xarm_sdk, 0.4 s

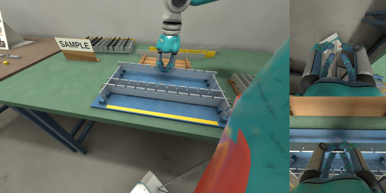R 355 -381 57, 1 2 -100, -99 17 -1, 3, tips 0 -9 122, 9 0 122, 0 7 123, -8 0 122. L 381 374 165, 0 0 -100, 97 24 0, 27, tips 0 20 123, 20 0 123, 0 -20 123, -20 0 123. Base. Head -44 44. Camera 135 -57 270, 52 -50 -69, -70 -72 0
right.set_servo_cartesian([354.6, -380.9, 56.8, -179.6, 1.4, -99.6])
right.set_gripper_position(17)
right.move_thumb(0.0, -8.7, 122.2)
right.move_index(8.8, 0.0, 122.5)
right.move_middle(0.0, 7.3, 122.8)
right.move_ring(-7.5, 0.0, 122.1)
left.set_servo_cartesian([380.9, 373.8, 164.7, -179.9, 0.2, 103.9])
left.set_gripper_position(185)
left.move_thumb(0.0, 20.5, 123.3)
left.move_index(20.4, 0.0, 123.4)
left.move_middle(0.0, -20.4, 123.2)
left.move_ring(-19.9, 0.0, 123.0)
base.move(0.0, 0.0, 0.0)
head.move(-44.1, 44.0)

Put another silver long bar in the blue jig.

right.set_servo_cartesian([356.6, -378.6, 54.2, -179.9, 1.1, -99.6])
right.set_gripper_position(0)
right.move_thumb(1.0, 7.4, 112.0)
right.move_index(-19.1, 0.0, 100.1)
right.move_middle(3.0, -19.8, 101.8)
right.move_ring(15.5, 0.0, 106.1)
left.set_servo_cartesian([380.6, 373.3, 165.0, -179.9, 0.2, 103.9])
left.set_gripper_position(186)
left.move_index(20.5, 0.0, 123.4)
left.move_middle(0.0, -19.8, 123.4)
left.move_ring(-20.3, 0.0, 123.5)
